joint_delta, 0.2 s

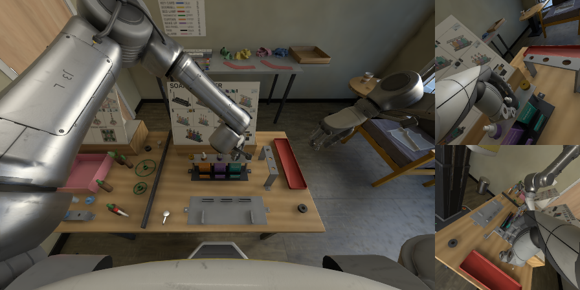R joints 61 95 -78 100 -42 67 85, 473 -385 273, 0 0 -100, -10 99 0, 28, tips 15 29 134, 25 72 135, 7 73 135, -11 43 71. L joints 111 19 -115 106 -132 45 -69, 521 -88 154, 1 -2 -100, -90 44 -2, 28, tips 14 -26 134, 26 -69 136, 7 -69 135, -11 -46 60. Torso joints 792. Base. Head 0 50. Camera 133 -3 686, 64 0 -77, 0 -100 0

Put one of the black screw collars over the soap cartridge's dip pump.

R500500500500500500500501t500500500i500500500m500500500r500500500 L499500501498502501502485t500484496i498510497m500505498r500501501 B500500500 E500500
